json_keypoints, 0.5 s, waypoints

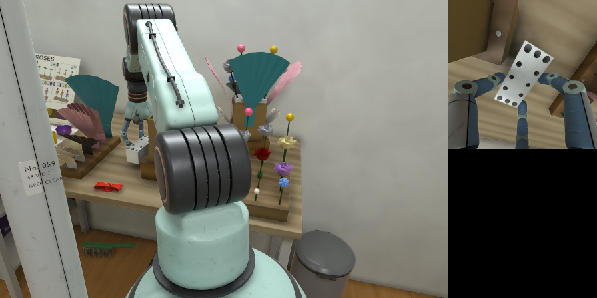R 614 -142 34, 0 0 -100, 82 57 0, 62, tips 0 -41 147, 32 19 147, -33 19 146. Base. Camera -376 212 570, 71 -51 -47, -55 -83 7
{"arm": {"points": [614.3, -141.5, 154.2, 580.4, -165.1, 34.3, 647.8, -118.2, 34.1], "thumb": [0.0, -41.4, 146.7], "index": [32.3, 18.5, 146.6], "middle": [-33.2, 19.2, 146.4]}, "base": [0.0, 0.0, 0.000]}

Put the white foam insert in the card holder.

{"arm": {"points": [654.6, -202.8, 253.1, 615.8, -211.4, 132.7, 696.5, -199.4, 133.5], "thumb": [0.0, -40.4, 146.7], "index": [32.4, 17.4, 146.3], "middle": [-33.6, 18.5, 146.3]}, "base": [0.3, 0.0, 0.000]}
